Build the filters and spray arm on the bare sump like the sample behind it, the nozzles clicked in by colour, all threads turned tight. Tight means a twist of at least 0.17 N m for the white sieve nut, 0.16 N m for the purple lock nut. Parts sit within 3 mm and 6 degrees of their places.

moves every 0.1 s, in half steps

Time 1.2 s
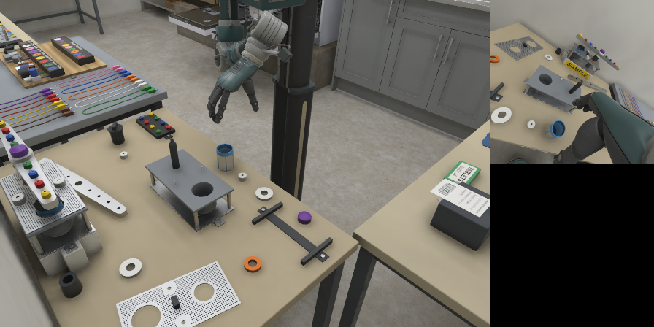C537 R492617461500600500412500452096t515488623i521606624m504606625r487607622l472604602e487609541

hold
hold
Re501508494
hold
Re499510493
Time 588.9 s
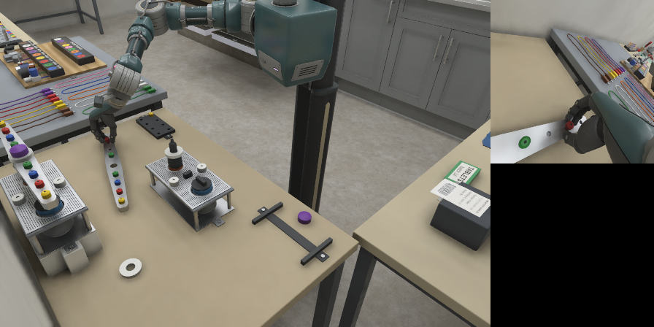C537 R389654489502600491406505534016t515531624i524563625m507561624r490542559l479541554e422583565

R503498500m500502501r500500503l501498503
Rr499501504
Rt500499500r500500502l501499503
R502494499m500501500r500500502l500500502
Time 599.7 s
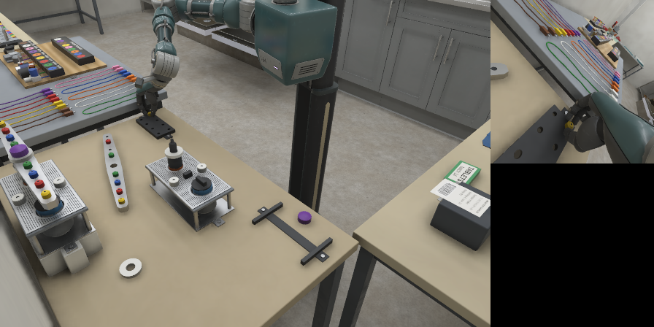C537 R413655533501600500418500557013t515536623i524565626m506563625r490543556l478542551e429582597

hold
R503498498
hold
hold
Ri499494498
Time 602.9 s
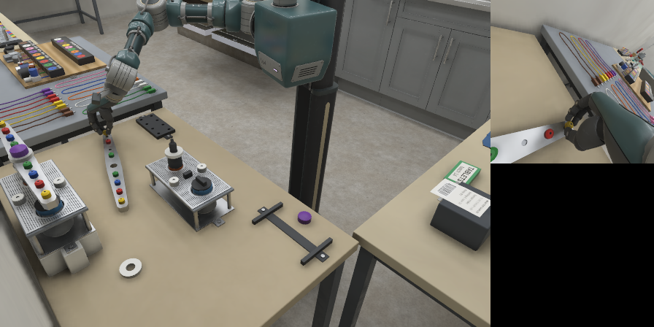C537 R386651498501600500406501534009t515538623i524562625m506561625r490543556l478542551e423580569

R545482528505500509500
R568492543507500512500
R582500555507500512500
R585500558508500514500e505496532
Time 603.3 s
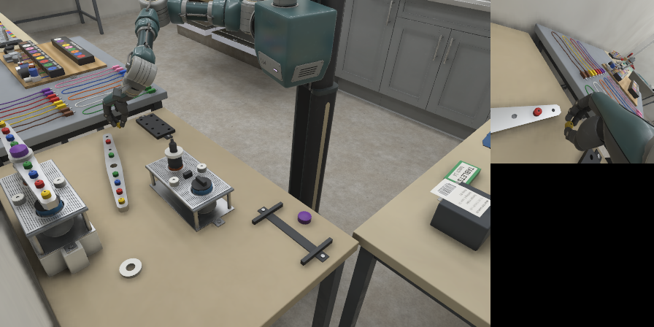C537 R397649506493600504406492534009t515538623i524562625m506561625r490543556l478542551e423579576

R585504558508500514500e504496525
R578506550507500512500
R560516539506500508500
R538520526507500505500
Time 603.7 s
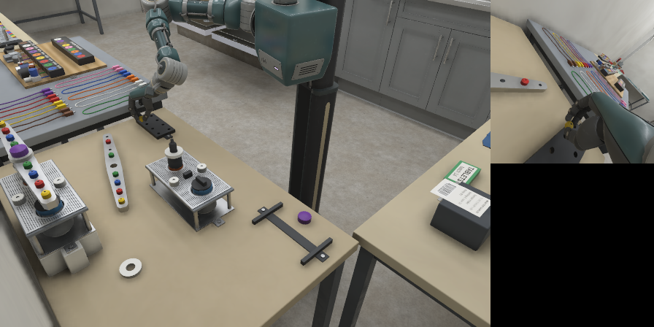C537 R412651517484598508407482533009t515538623i524562625m506561625r490543556l478542551e424580580

R519514511
hold
hold
hold
R500502500
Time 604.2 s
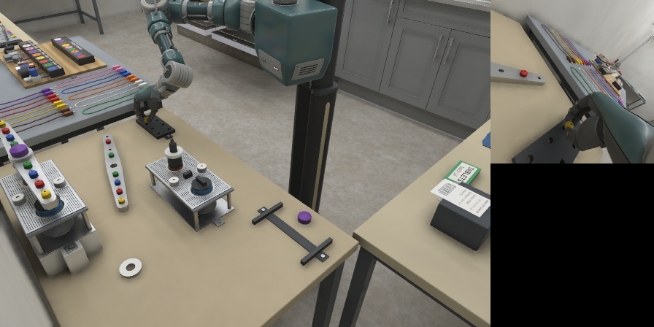C537 R414652519483598510407481533009t515538623i524562625m506561625r490543556l478542551e424581579

R500506500t501508498i499497499l500500499
R500508500
R502508499
R503506500
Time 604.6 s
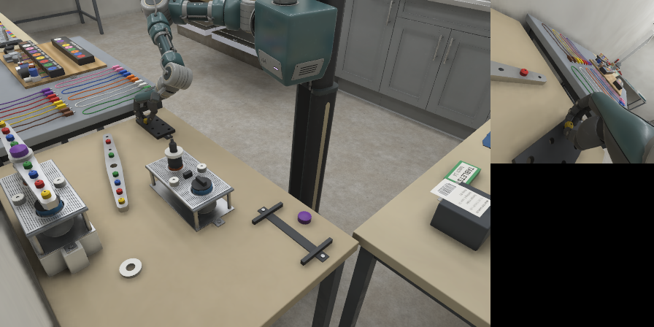C537 R414654519483598510407481533009t516538624i524562625m506561625r490543556l478542551e424582579

R503504500
R503504500
R502504499
hold
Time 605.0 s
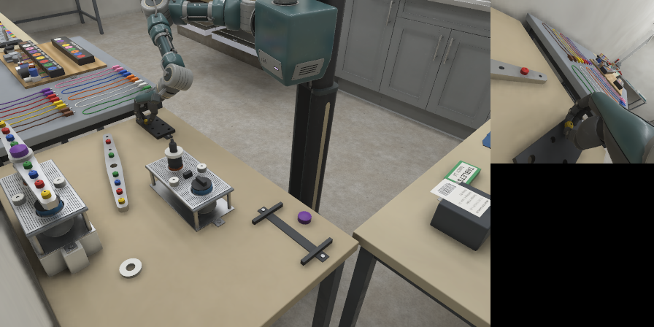C537 R414655519483598510407481533008t516538624i524562625m506561625r490543556l478542550e424582579

R502504499
hold
hold
R503504500
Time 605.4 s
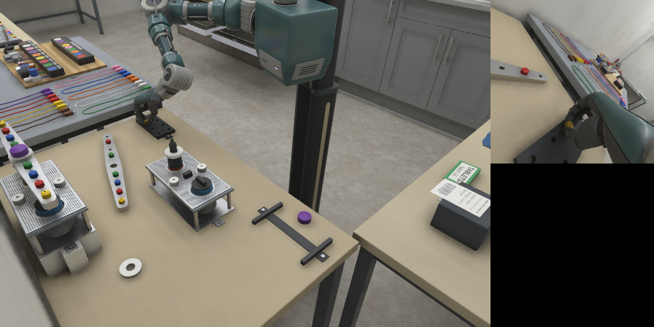C537 R414655519483598510407481533008t515538624i524562625m506561625r490543556l478542550e424582579

R503506500
hold
hold
hold
Rt501506498i499497499
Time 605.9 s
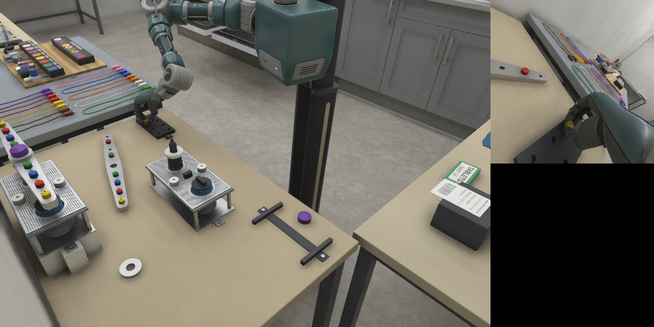C537 R414655519483598510407481533008t516538623i524562625m506561625r490543556l478542550e424582579

R503502500t501505498
Ri500498500m500496499l501500501
R503500500t500504499r500499501
hold
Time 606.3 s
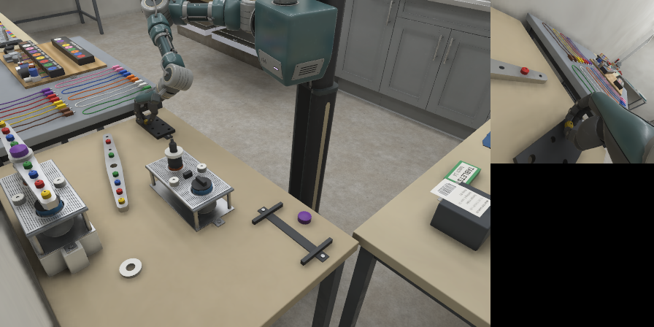C537 R414655519484598510407481533009t516538623i524563626m506561626r490543556l478542551e424582579

Rt500504499l501499501
Rr500500501
Rt500503499l500499501
Ri500499499m500497498l500500501
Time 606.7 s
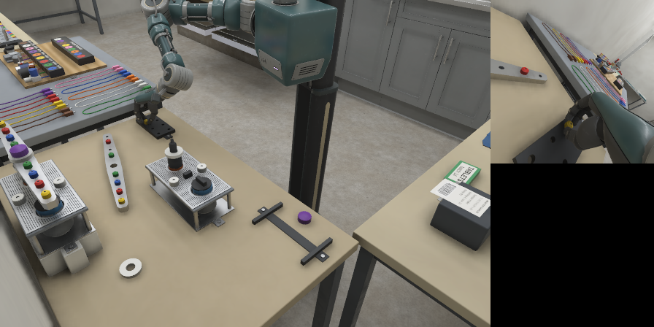C537 R414655519483598510407481533009t516538624i524563626m506561626r490542558l478541552e424582579

Rt500501500i500499500m500499500l500501500
R502500499t500499500i500501500m500501500r500500499
Rt500498500i500501500m500501500l500500499
Rt500497500i500502500m500502500
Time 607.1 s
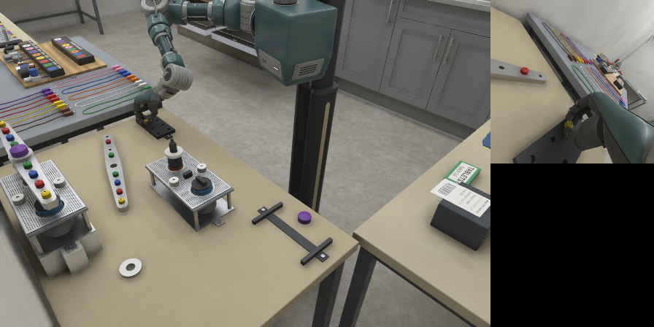C537 R414655519484598510407481533011t516537623i524564626m506563626r490542557l478541552e424582579

Rt500497500i500503500m500502500
Rt500497500m500502500
Rt500496501i500501500
Ri500498500
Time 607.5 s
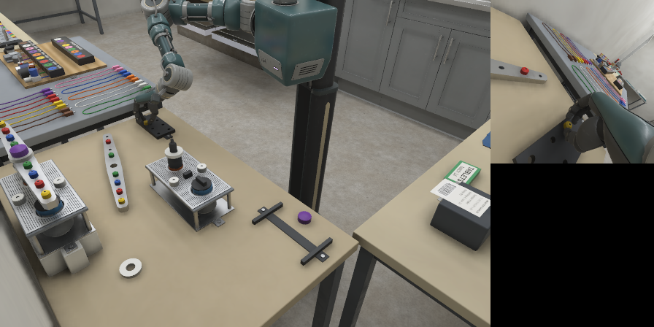C537 R414655519484598510407481533015t516536623i524566626m506565626r490542557l478541551e424582579

Rt500496501
hold
Rt500496501
Rt500496501
hold
R504498499t500496501
hold
Rt500496501
R502500499
hold
Rt500495501i500503500m500502500r500500501l501500501
Rt499492501r500499504l501498503
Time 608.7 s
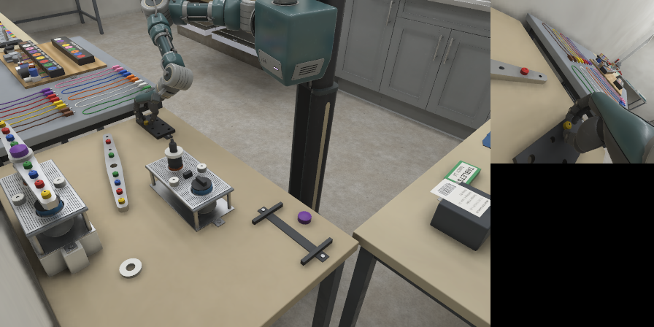C537 R414654519484598510407481533017t516533624i524565626m506565626r490542557l478541552e424582579

R502498499t499490501m500502499l501499505
R498498501494500492500t499490501
R494500502488500482500t499491501r500498504l500500502
R492500503486500476500l500500502
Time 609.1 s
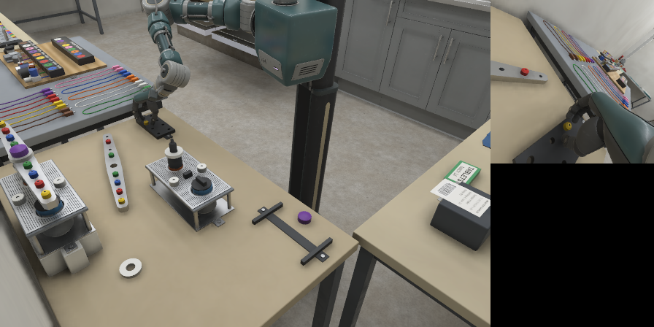C537 R413654519490599506406488533028t515524625i524567626m507567625r491541561l479540556e425582583

R491500502487500477500r500498503
R496500501492500486500t500502500r500500502l500500502
R500502500t501505499m500499500l500500502
Rt501506499
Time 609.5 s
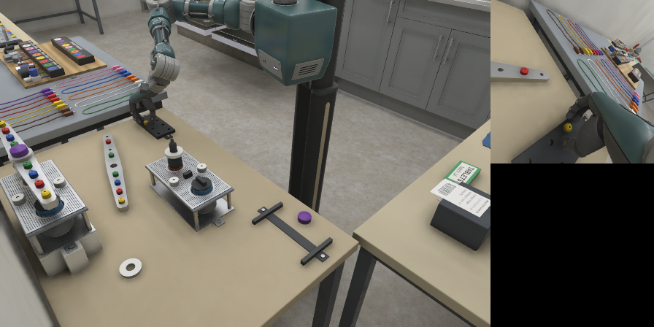C537 R412655519501600500406501533029t515523625i524567626m507567625r491540565l479540558e427581589

Rr499501501
hold
hold
R503500498
hold
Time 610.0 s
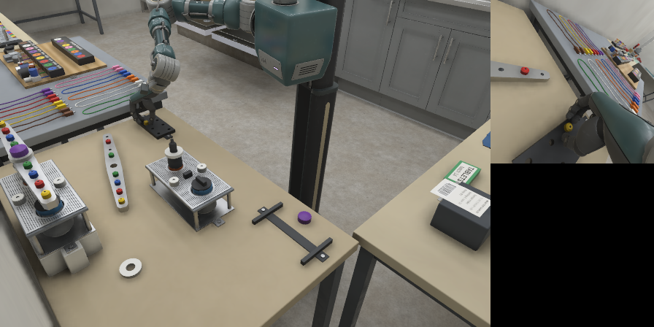C537 R412655519501600500406501533025t515527624i524567626m506566625r490540566l478540559e426582589

R504500499
hold
hold
hold
Rt500504500i499494500m500496500
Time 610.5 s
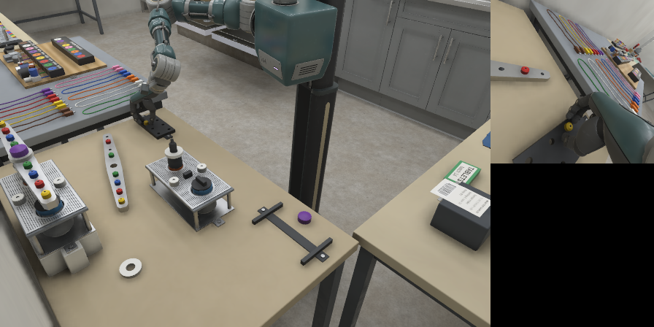C537 R412655519501600500406501533025t515527624i524567626m506566625r490540566l478540559e426582589

Rt500509500
Ri500494499m500495500
Rt500503500i500492499m500495500
Rt500498500m500495500
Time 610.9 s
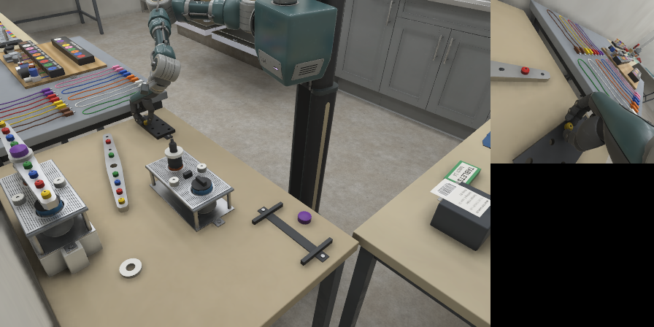C537 R412655519500600500406500533013t515533624i525562626m507560625r490540566l478540559e426582589

Rt500501500i499498500m499500500
Rt500506498i498497498m500500499r500500499l501500499
Rt501511497i498495498m500498498r500500497l501500497
R503500500t501511497i498493498m500496498
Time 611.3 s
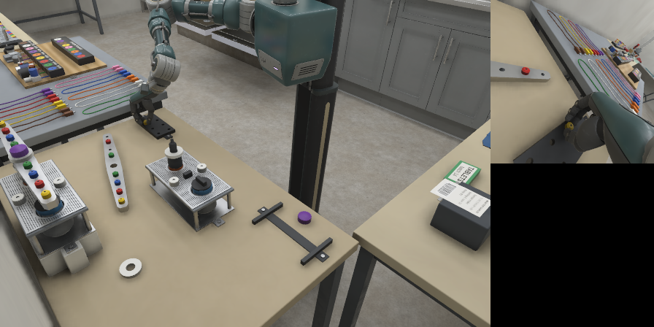C537 R412655519501600500406501533009t516536623i524560625m506560625r490540564l479540558e426582589

Rt501508498r500500497
Rt500504499i500498499m500496499r500500497l500500498
Rl500500498
Rt500505499m500497499r500500497l500500498
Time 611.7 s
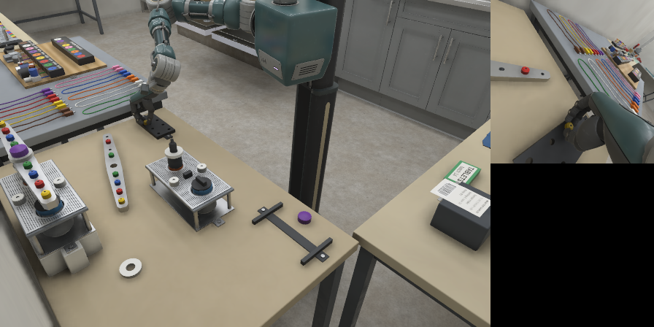C537 R412655519501600500406501533009t516535624i524559625m506560625r490540561l479540555e426582589

R503496500r500501497l500501498
R502488499
R498482497
R493478491500498500500e499478496
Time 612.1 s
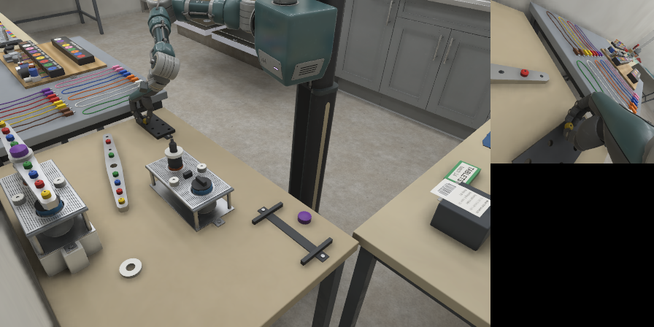C537 R412653519501600500406501533009t516535624i524559625m506560625r490541558l478541553e427581589

R478480479500494500500r500501499l500500499
R455488459500486500500
R436498449500482500500
R427500440500480500500
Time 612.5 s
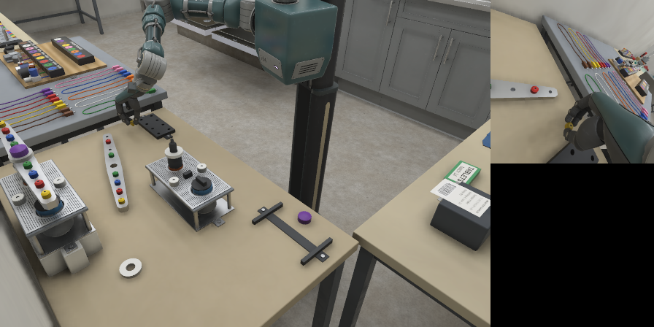C537 R401651510501600500403501524009t516536624i524559625m506560625r490542558l478541552e425578585

R427500440500480500500t500507498r500501499e491498463
R430498441498480501500i499497500m500496499l501501499e492494458
R440498451500482503500t500508497m500495498e494500467
R457500465500486503500r500501499e496504475
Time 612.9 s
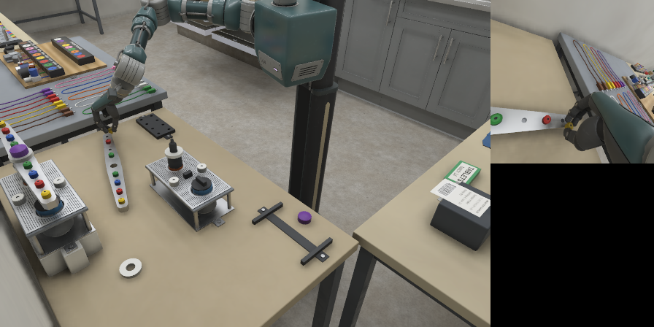C537 R388651499501600501401501511008t516536624i523559626m507560625r490543557l479542552e424578576

R477506480t500509498i500496499l500500499
R491502492t499507498i500497499
Rt499506499m499496499
Rl500500501
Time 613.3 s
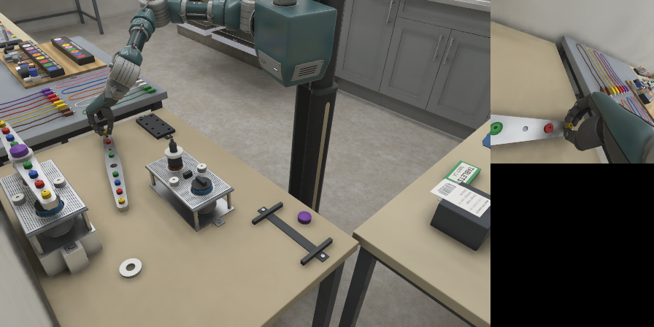C537 R385652498501600501400500509008t515536624i524559625m506560625r490543556l478542551e423579574

R504500499500498500500i499498499r500499501
Rt500506498m500496498
R502500499500500500500
R502498499
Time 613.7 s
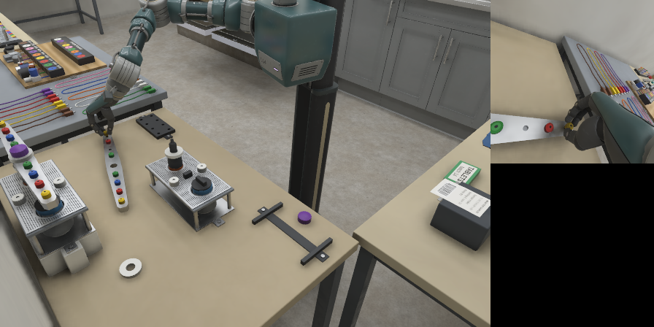C537 R385652498501600501400501508008t515536624i523559625m506560625r490542557l478542552e423579574

R504498499497500505500i500499500
R507496502492500512500t499504499m500497499r500500501l501499501
R508498504490500513500
R504500502r500500502l501499502
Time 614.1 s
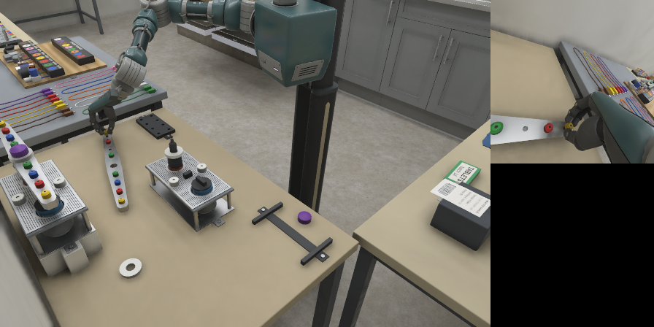C537 R386651498494600495401494508009t515535624i524559625m506560625r490542558l479541553e424579577

R503504498i500499500
Rt500504499r500499501
R502502499m500497499r500499501
R503500500l500500501
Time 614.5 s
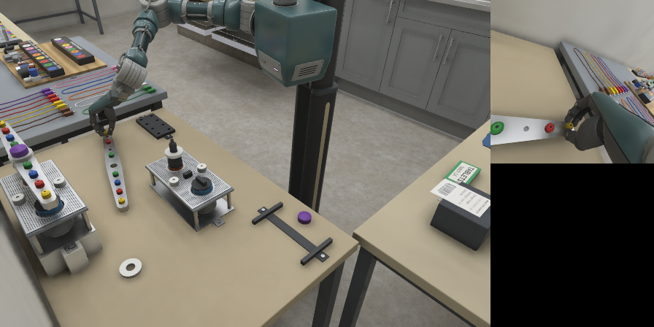C537 R386652498494600495401494508009t515536624i524559626m506560625r490541560l479540554e424580577

hold
hold
hold
R503500500495500504500
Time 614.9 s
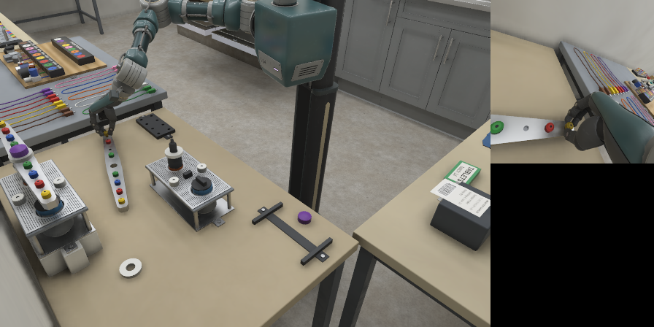C537 R386652498494600495401494508009t515536624i524559626m506560625r490541560l478540555e424580577

R506500501492500506500
hold
R503498500
hold
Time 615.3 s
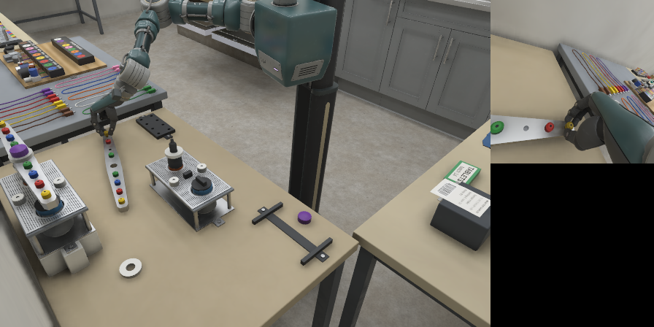C537 R386652498491599492401492509009t515536624i524559626m506560625r490541560l478540555e424581579

hold
hold
hold
hold
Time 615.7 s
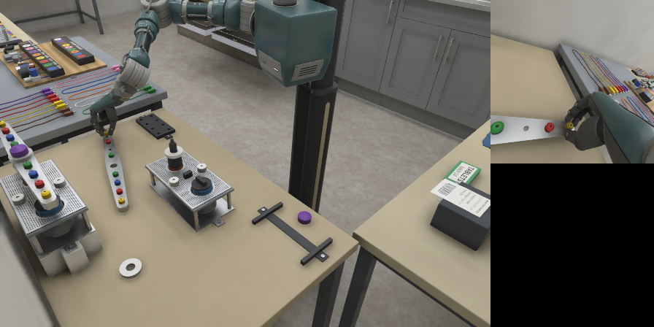C537 R386652498491599492401492509009t515536624i524559626m506560625r490541560l478540555e424581579

R500498500
hold
hold
hold
Rt500502500i500499500m500499500
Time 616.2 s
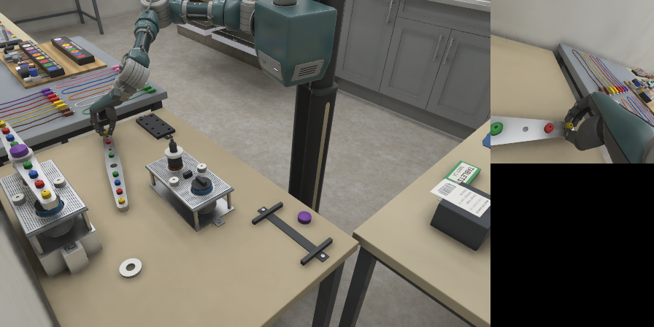C537 R386652498491599492401492509009t515536624i524559626m506560625r490541560l478540555e424581579

Rt500501500i500499500m500499500
Rt500499500i500501500m500501500
Rt500498500i500502500m500502500
Rt500498500i500503500m500503500
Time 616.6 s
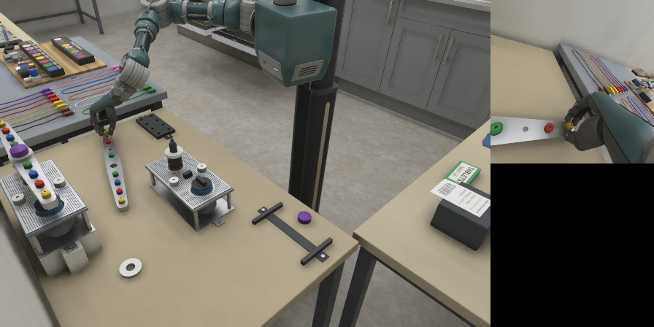C537 R386652498491599492401492509012t515534625i524561626m506561626r490541560l478540555e424581579

Rt500497500i500504500m500503500
Rt500497500r500500501l500500501
Rr500499503l500500502
Rt500498500r500498503
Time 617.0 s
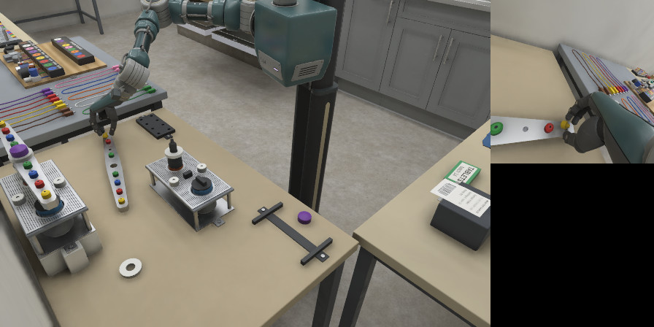C537 R386652498491599492401492509018t515531625i524564626m506564626r490541562l478540556e424581579

Rr500499503l500500502
Rl500500502
Rr500500502
R504496499r500500502l501499502
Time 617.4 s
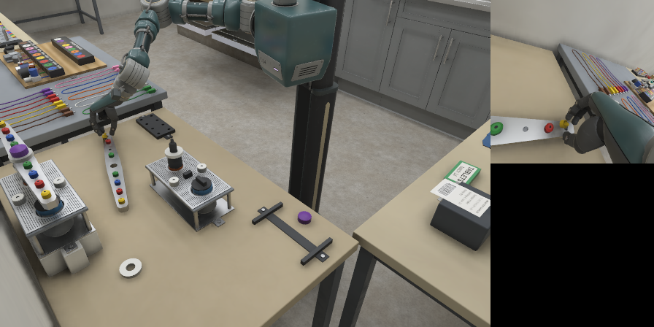C537 R386652498491599492401492509019t514530625i524564626m506564626r490540565l478540558e424581579

R504490499
R500488500505500496500
R494492499514502486500
R494496499516502482500
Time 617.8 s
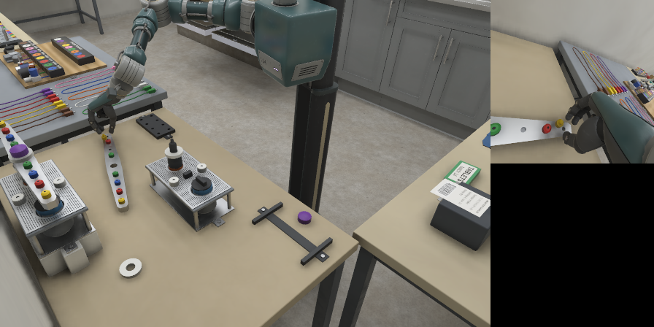C537 R385651498497600498400498509019t514530625i524564626m506564626r491540566l479539559e424579577

R499496498
hold
R503498500500500500500
hold
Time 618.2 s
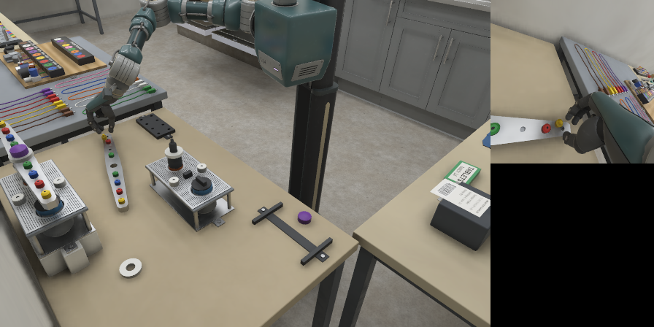C537 R385650498501600500400501509019t514530625i524564626m506564626r491540566l479539559e423579576

hold
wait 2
Rt500495501i499506501m500497497
Rt500483502i497520502m499485485
Rt500469501i495532501m499482469
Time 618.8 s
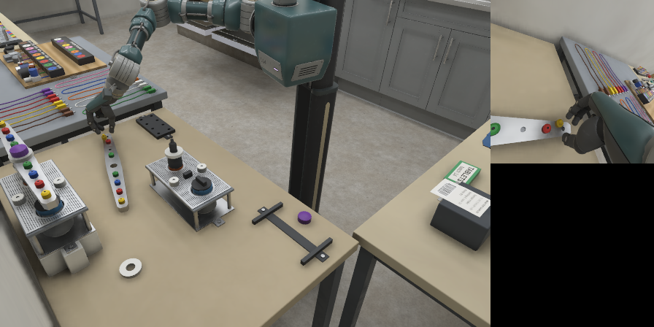C537 R385651498501600500400501509025t514525626i523571627m506559621r491540566l479539559e423579575

Rt501464498i493534497m500484458
Rt501473496i494522495m501493468
hold
Rm501499494
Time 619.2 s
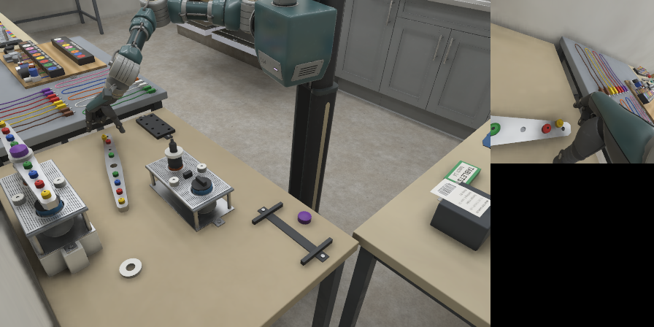C537 R385651498501600500400501509068t515489623i516602625m506543579r491540566l479539559e423579575

Rm500501495
hold
Rm500501498
hold
Rt500508501i499498500
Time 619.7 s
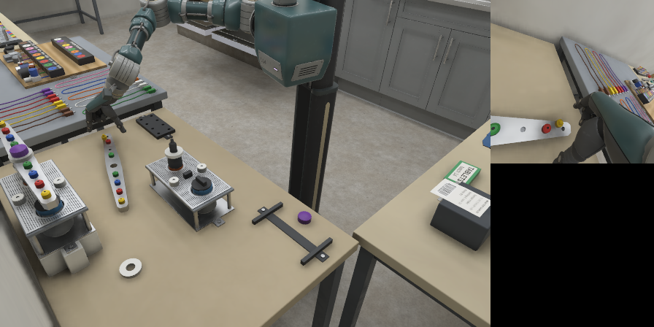C537 R385651498501600500400501509070t515488623i516601625m506544574r491540566l479539559e423579575

R503490500496498501500t500513501i499493500e502490509
R503482500488496502500t500516501i500490500
R502480503476492502500t500514500i500493499
R502488503467490501500t500513500i500492499
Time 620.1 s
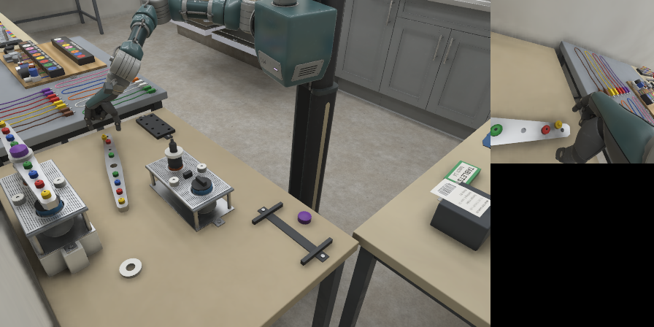C537 R385648498500600492400501506048t515504624i515590626m506544574r491540566l479539559e424578581

R501492504463488501500t500514500i500489500
R501494502463488501500t500513500i500488500
R502496499463488499500t500511500i500488500
R500498497463490499500t500509500i500488500
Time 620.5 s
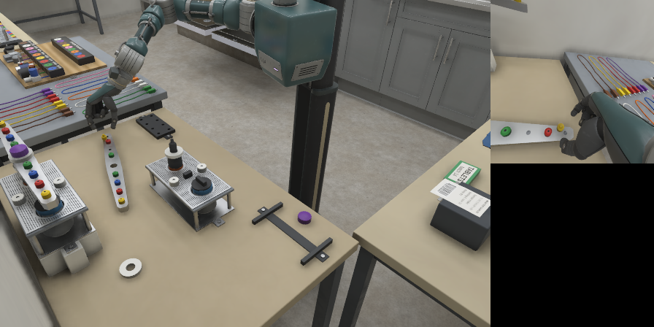C537 R385647498502594466400501497026t515519624i515578625m506544574r491540566l479539559e428582594

R500500497463490499500t500501500i500495500
R500500497462488497500t500505499i500492499m500500499r500501499l500500499
R499502496462488497500t500499500i500497500m499500500r500501500l500499500e520518538
R498504497463490496500t500503500i500496500m500500501
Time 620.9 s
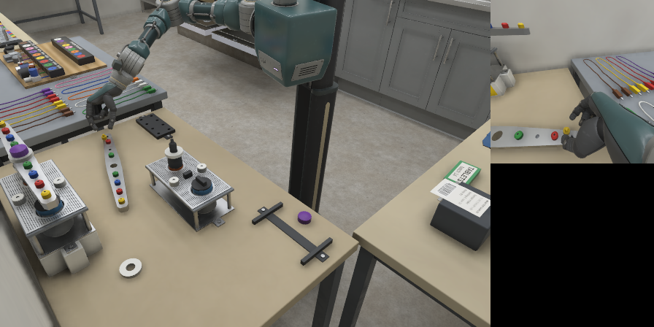C537 R384646496507582443401501489017t515524624i515569625m506543574r491540565l479539559e432587603

R499508496470492498500t500501500m500500501l500500501
R500510497478494497500t501513498i502487497m500500498r499500499l500501499
R503508498t500501500i500499500m500500499r499500500l500501500
Rt500505499i500495499
